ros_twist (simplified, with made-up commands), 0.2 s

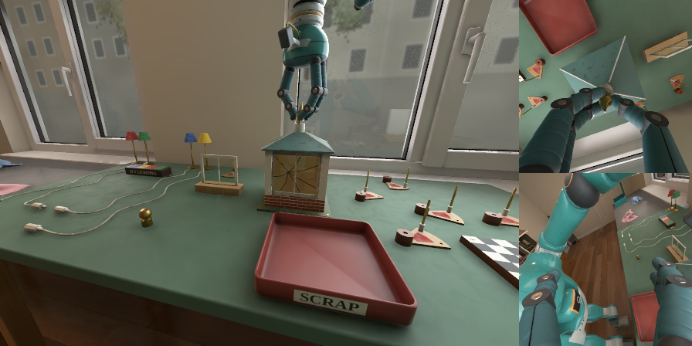R 380 -64 358, -9 92 -37, 90 -8 -43, 126, tips 0 -75 146, 12 74 147, -12 74 147. L 608 -25 203, 1 0 -100, 56 83 1, 5, tips 0 15 145, 12 -8 146, -12 -8 147. Base. Head 7 17. Camera 188 11 196, 95 11 -30, 12 -99 0

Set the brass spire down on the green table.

right_twist: {linear: {x: 0.000, y: 0.000, z: 0.000}, angular: {x: 0.00, y: 0.00, z: 0.00}}
right_gripper: {position: 0.126}
right_thumb: {thumb_x: 0.000, thumb_y: 0.000, thumb_z: 0.000}
right_index: {index_x: 0.000, index_y: 0.000, index_z: 0.000}
right_middle: {middle_x: 0.000, middle_y: 0.000, middle_z: 0.000}
left_twist: {linear: {x: 0.001, y: -0.001, z: 0.001}, angular: {x: -0.05, y: -0.01, z: 2.21}}
left_gripper: {position: 0.000}
left_thumb: {thumb_x: 0.000, thumb_y: 0.000, thumb_z: 0.000}
left_index: {index_x: 0.000, index_y: 0.000, index_z: 0.000}
left_middle: {middle_x: 0.000, middle_y: 0.000, middle_z: 0.000}
cmd_vel: {linear: {x: 0.000, y: 0.000}, angular: {z: 0.00}}
head: {pan: 0.00, tilt: 0.00}
